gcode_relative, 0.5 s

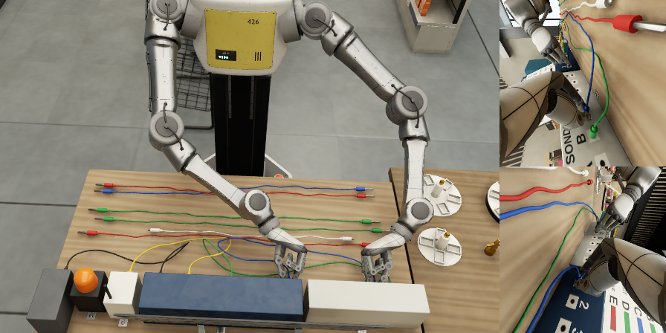R 780 173 51, 83 -1 -56, 1 100 0, 1, tips 16 36 135, 18 59 136, 7 49 68, -11 47 60. L 782 411 50, 83 -1 -56, 1 100 0, 0, tips 17 -38 134, 17 -61 135, 7 -49 68, -11 -46 60. Base. Camera 1385 49 1246, -65 0 -76, -3 100 3

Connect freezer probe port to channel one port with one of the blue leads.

T1 G91 G1 X-10.6 Y0.0 Z-0.9 A0.0 B0.0 C0.0 S2.2
T1 M100 (thumb) -5.0 -37.9 17.0
T1 M100 (index) -6.9 35.5 19.8
T2 G91 G1 X-9.0 Y0.3 Z-1.3 A0.0 B0.0 C0.0 S2.0
T2 M100 (thumb) -4.2 34.0 15.4
T2 M100 (index) -7.1 -33.8 17.0
M100 (base) 1.1 0.2 -0.1
